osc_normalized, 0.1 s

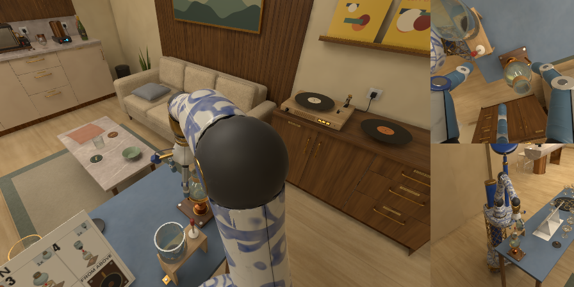R 467 7 1122, 1 1 -100, 90 -44 1, 111, tips 0 -64 147, 56 32 147, -54 32 147. Base. Camera 19 116 1621, 71 -32 -62, -41 -91 0

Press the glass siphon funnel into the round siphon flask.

[-0.117, 0.094, -0.001, 0.003, -0.004, -0.074, -0.62, 0.000, 0.000, 0.000, 0.000, 0.000, 0.000, 0.000, 0.000, 0.000, 0.000, 0.000, 0.000]
